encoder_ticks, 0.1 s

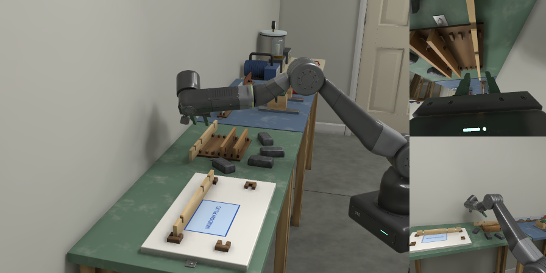R joints 24 61 35 -39 95 105, 596 -452 113, -41 -50 -76, 78 -63 0, 34. Torso joints 375. Base. Camera 1218 1062 673, -36 -86 -35, -92 39 1
2324,2737,2448,1605,3128,3242,34,375,0,0,2048

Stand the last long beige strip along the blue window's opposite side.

2337,2741,2461,1601,3107,3244,34,375,0,0,2048
